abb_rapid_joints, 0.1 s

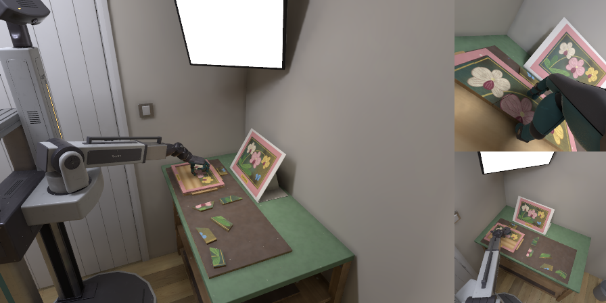R joints -40 73 114 -37 -37 53, 623 402 49, 15 3 -99, 97 16 16, 62, tips 15 8 122, 23 85 123, 6 85 123, -8 31 77, -18 32 70. Torso joints 706. Base. Camera 491 -1055 868, 18 89 -42, 98 -20 0
MoveAbsJ [-39.6,72.8,114.2,-36.5,-36.6,53.0], vmax, fine, tool0;
g_MoveTo 62.4;
Set_thumb [14.9,7.7,121.9];
Set_index [23.3,84.9,123.4];
Set_middle [6.4,85.3,123.4];
Set_ring [-8.3,31.1,77.4];
Set_little [-18.4,31.9,69.6];
Set_torso [706.0];
Set_base [0.0,0.0,0.0];

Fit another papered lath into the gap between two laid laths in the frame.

MoveAbsJ [-39.8,73.5,106.6,-36.1,-37.3,52.6], vmax, fine, tool0;
Set_thumb [14.8,7.8,121.4];
Set_index [23.3,84.9,123.5];
Set_middle [6.3,85.5,123.4];
Set_ring [-8.4,30.9,76.8];
Set_little [-17.7,32.3,69.9];
Set_base [-0.1,0.0,0.0];
